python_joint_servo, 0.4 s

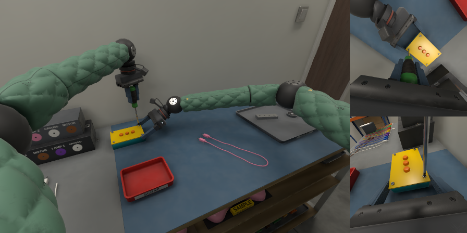R joints 91 35 -99 86 -38 34 -60, 912 23 32, 14 87 -47, 99 -16 0, 100. L joints 106 17 -96 64 105 -95 -114, 953 21 185, -1 0 -100, -31 95 0, 29. Torso joints 457. Base. Camera 267 210 487, 74 -44 -51, -53 -85 -4
right.servo_j([1.596, 0.606, -1.733, 1.509, -0.663, 0.588, -1.051])
right.gripper.move(0.100)
left.servo_j([1.853, 0.293, -1.682, 1.124, 1.825, -1.657, -1.997])
left.gripper.move(0.029)
torso.move(0.457)
base.move(0.000, 0.000, 0.000)

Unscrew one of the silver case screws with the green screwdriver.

right.servo_j([1.596, 0.607, -1.730, 1.508, -0.660, 0.589, -1.052])
right.gripper.move(0.088)
left.servo_j([1.884, 0.293, -1.741, 1.131, 1.864, -1.618, -1.178])
left.gripper.move(0.011)
torso.move(0.455)
